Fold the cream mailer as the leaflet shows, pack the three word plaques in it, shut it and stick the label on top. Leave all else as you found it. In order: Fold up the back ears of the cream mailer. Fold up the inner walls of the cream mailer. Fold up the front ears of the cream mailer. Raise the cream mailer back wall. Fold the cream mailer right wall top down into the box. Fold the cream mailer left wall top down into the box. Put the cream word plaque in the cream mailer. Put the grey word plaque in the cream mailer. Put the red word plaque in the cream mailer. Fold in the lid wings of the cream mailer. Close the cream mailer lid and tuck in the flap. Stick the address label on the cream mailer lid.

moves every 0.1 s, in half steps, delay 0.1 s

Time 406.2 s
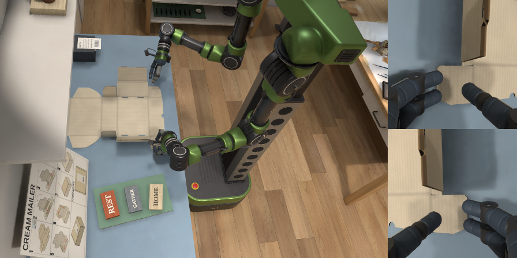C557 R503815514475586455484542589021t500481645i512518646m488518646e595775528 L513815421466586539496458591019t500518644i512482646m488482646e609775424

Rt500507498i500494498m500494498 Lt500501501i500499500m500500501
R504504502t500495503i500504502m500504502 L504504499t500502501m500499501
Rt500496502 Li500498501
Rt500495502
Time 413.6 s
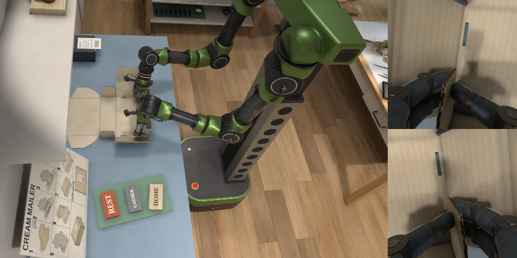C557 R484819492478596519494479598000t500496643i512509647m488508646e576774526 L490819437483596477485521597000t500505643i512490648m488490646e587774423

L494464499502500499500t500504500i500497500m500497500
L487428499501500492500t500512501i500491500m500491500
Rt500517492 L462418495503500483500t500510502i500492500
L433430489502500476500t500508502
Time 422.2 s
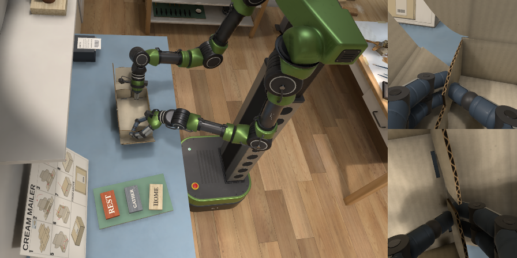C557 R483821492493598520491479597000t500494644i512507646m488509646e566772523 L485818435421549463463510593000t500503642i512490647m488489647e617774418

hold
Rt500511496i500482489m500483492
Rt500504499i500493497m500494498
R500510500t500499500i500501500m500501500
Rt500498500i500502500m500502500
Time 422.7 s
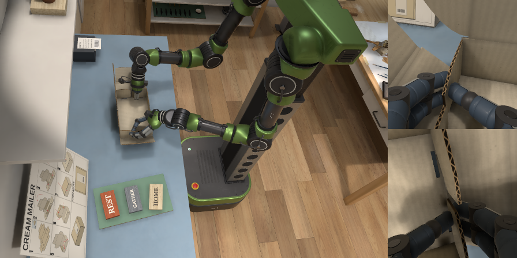C557 R483821492493598520491479597000t500494645i512508646m488509647e566772523 L485818435421549463463510593000t500503642i512490647m488489647e617774418

R500508500t500497500i500503500m500503500
R500500500500498503500t500496500i500504500m500504500
R506474501495492514500t500489500i500508500m500508500
R510448503489486525500m500505500
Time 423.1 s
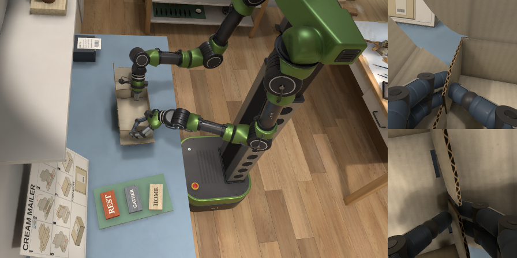C557 R483822492493598520491479597004t500490645i512511646m488512647e567772524 L485818436421549463464510593000t500503642i512490647m488489647e617774418

R514428505486482535500t500494501
R516418508484480539500m500501500
R510410510478482538500
R503404510473486534500
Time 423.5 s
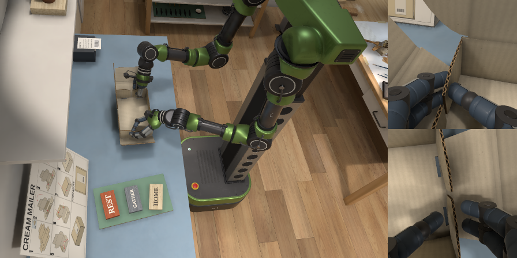C557 R484812492476596513486484598019t500481645i512518646m488517647e575774527 L485818436421549464464510593000t500503642i512490647m488489647e617774418

R490402517467490529500
R478406524462494525500
R462418542458498523500
R448438562456502522500
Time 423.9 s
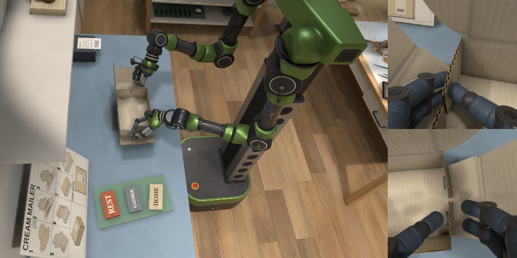C557 R483797494459591495481497598019t500481646i512518646m488518647e582775529 L485818436421549464464510593000t500503642i512490647m488489647e617774418

R438464589456504522500 L496518498
R433490610457504519500
R433516620458506518500
R436536620460506516500
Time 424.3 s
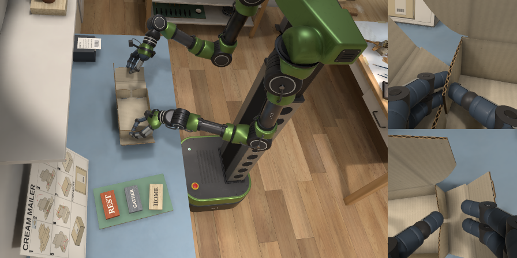C557 R475789506449582474481518596019t500481646i512518646m488518647e581775531 L485818436421549464464510593000t500503642i512490647m488489647e617774418

R444562607465508513500
R455586589468506511500
R469610557475506506500
R484620529478504501500
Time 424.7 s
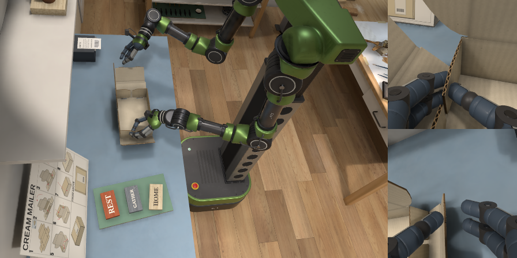C557 R466796523442571460482536591019t500481646i512518646m488518647e576774535 L485818436421549464464510593000t500503642i512490647m488489647e617774418

R494594509484502499500
R500556500
hold
hold
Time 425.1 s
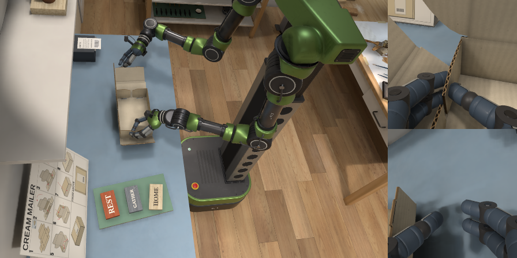C557 R464812527441566454482546587019t500481646i512518646m488518647e573774537 L485818436421549464464510593000t500503642i512490647m488489647e617774418

hold
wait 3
R496502498
hold
hold
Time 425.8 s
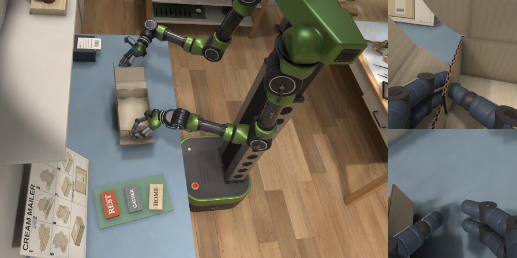C557 R464813526441566453483546587019t500481646i512518646m488518647e573774537 L485818436421549464464510593000t500503642i512490647m488489647e617774418

hold
hold
R503506473494500499500t500492500i500508500m500508500
R509510447488500497500t500487500i500512500m500513500
R512504425482500496500i500511500
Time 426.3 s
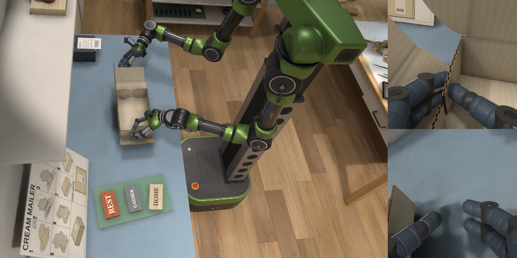C557 R464813525441565453483547587027t500477646i512522646m488522647e573774537 L485818436421549464464510593000t500503642i512490647m488489647e617774418

R516492417481500494500t500493500
R517480414485500496500
R517472414489500498500t500499500
R517472414
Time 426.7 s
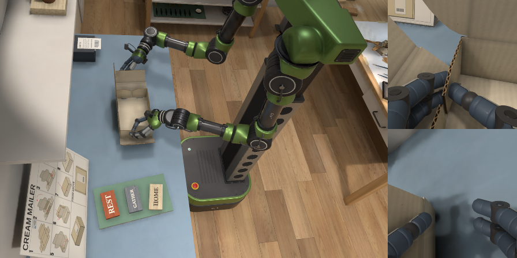C557 R466812512443562447484555582045t500468646i512530647m488531647e576774534 L485818436421549464464510593000t500503642i512490647m488489647e617774418

R517472414
R517478411
R517486411t500496500i500504500m500504500
R518500418502500503500t500493500i500505500m500505500
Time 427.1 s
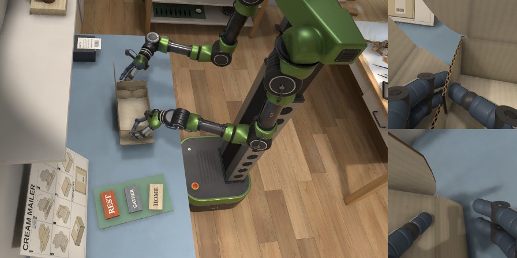C557 R468807498442561446484557581045t500469646i512531647m488531647e582775531 L485818436421549464464510593000t500503642i512490647m488489647e617774418

R515514428506502505500t500491500
R513524446518504512500t500492500
R509530464529506516500t500501500i500497500m500496500
R505530479535506521500t500508499i500495499m500494499
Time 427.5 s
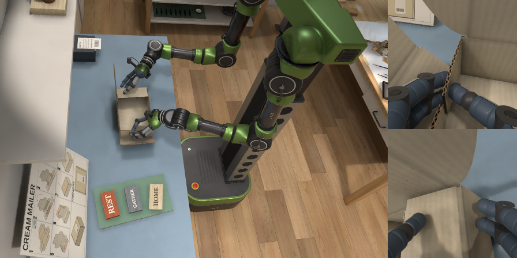C557 R471809488440562450484552584056t500462645i512535646m488535647e586775531 L485818436421549464464510593000t500503642i512490647m488489647e617774418

R502528489537506520500t500519497i500488498m500488498
R500526493534504517500t500526493i500483496m500482496
R499524496533502511500t500522493i500485496m500482495
R500524497530500508500t500511496i500491498m500483496
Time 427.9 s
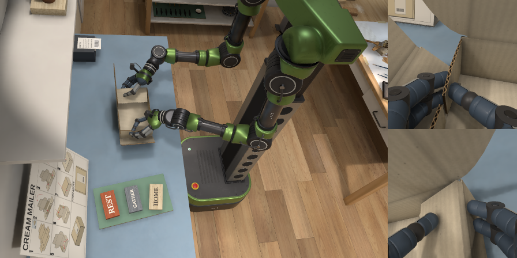C557 R471812487431563464482533593028t500480642i512523644m488528645e591775531 L485818436421549464464510593000t500503642i512490647m488489647e617774418

R500524497526500506500t500505500i500491499m500486498
R503522498522500504500t500499502i500496500m500492500
R500522497518500502500i500495500m500490499
R500520497517500500500t500500501i500494499m500490498
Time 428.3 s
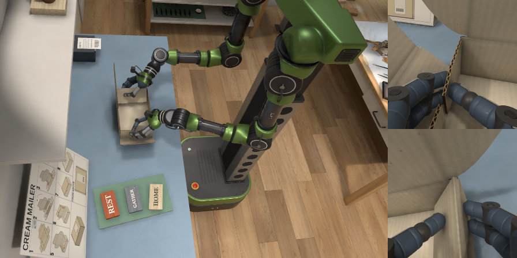C557 R471815487429565474481518597020t500483642i512519644m488523645e592775531 L485818436421549464464510593000t500503642i512490647m488489647e617774418

R499518498516500501500t500500501i500495499m500492498
R499518498516500501500t500499501i500497500m500496500
R500518500516500501500t500501500i500497499m500495499
R498516501516500501500t500510496i500490497m500489497
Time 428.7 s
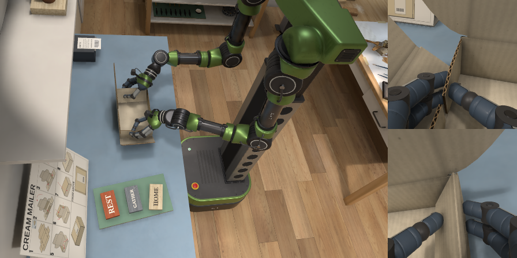C557 R471817488427566480481509598021t500482643i512519645m488520645e592775531 L485818436421549464464510593000t500503642i512490647m488489647e617774418

R498516504516500501500t500515493i500486495m500485495
R498516504517500503500t500513494
R500516503518500502500t500514495i500483495m500484495
R501516504518500502500i500485495
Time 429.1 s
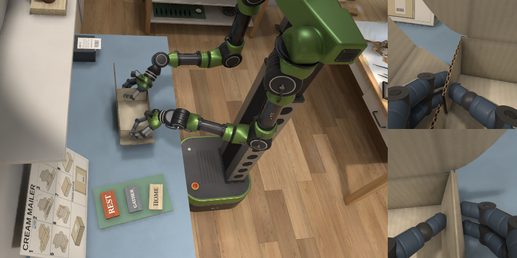C557 R470818489426566486481500598011t500486641i512515643m488515643e592775531 L485818436421549464464510593000t500503642i512490647m488489647e617774418

R501518504517500500500i500485495m500487496
Rt500512495i500487495m500490497
Rt500510497i500489496m500493498
R500516503t500508498i500491497m500495499
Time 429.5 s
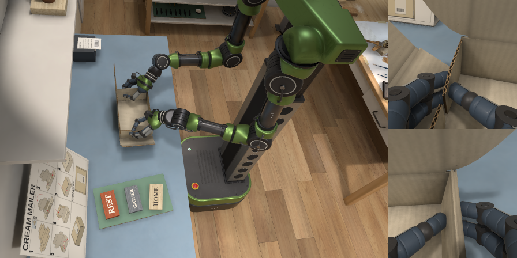C557 R470818489425565492481491598009t500487642i512513643m488512643e592775531 L485818436421549464464510593000t500503642i512490647m488489647e617774418

Rt500506499i500492498m500496500
Rt500505499i500493498m500497500
Rt500503500i500494499m500498500
Rt500501500i500497499m500499500
